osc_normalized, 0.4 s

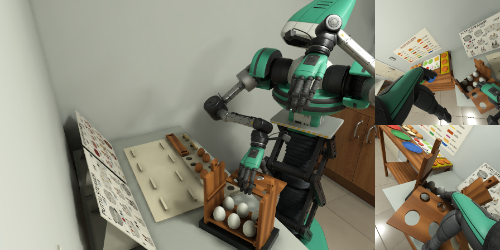R 445 6 142, 2 15 -99, 100 4 2, 96, tips 17 -22 118, 21 113 120, 4 112 123, -12 112 118, -28 105 102. L 457 125 512, 0 0 -100, -100 0 0, 96, tips 15 12 123, 21 -106 124, 4 -106 125, -13 -107 122, -28 -104 102. Base. Camera 1245 402 829, -66 -61 -44, -66 75 -4

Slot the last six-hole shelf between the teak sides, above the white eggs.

[0.034, 0.009, 0.003, 0.000, 0.000, 0.000, -1.00, 0.000, 0.000, 0.000, 0.000, 0.000, 0.000, 0.000, 0.000, 0.000, 0.000, 0.000, 0.000, 0.000, 0.000, 0.000, 0.000, 0.000, 0.000, 0.000, 0.000, 0.000, -1.00, 0.000, 0.000, 0.000, 0.000, 0.000, 0.000, 0.000, 0.000, 0.000, 0.000, 0.000, 0.000, 0.000, 0.000, 0.000, 0.000, 0.000, 0.000]
